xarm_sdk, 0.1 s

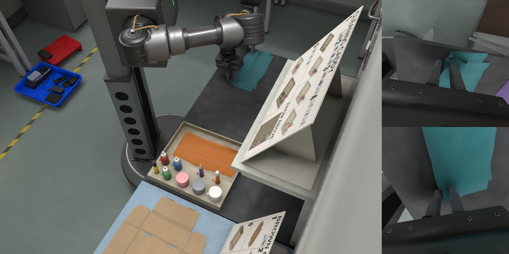R 372 5 19, 14 -6 -99, 92 -36 15, 20. L 447 192 19, 14 -5 -99, 92 -37 15, 19. Base. Camera 421 -1188 1253, -13 59 -80, 99 11 -8
right.set_servo_cartesian([372.0, 5.3, 19.3, 171.2, 0.0, 68.4])
right.set_gripper_position(155)
left.set_servo_cartesian([446.9, 192.0, 18.7, 171.5, -0.1, 68.2])
left.set_gripper_position(149)
base.move(0.0, 0.0, 0.0)

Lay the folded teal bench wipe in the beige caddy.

right.set_servo_cartesian([364.0, 8.4, 19.0, 172.3, -0.3, 68.4])
right.set_gripper_position(181)
left.set_servo_cartesian([439.0, 195.3, 18.6, 172.4, 0.1, 68.3])
left.set_gripper_position(180)
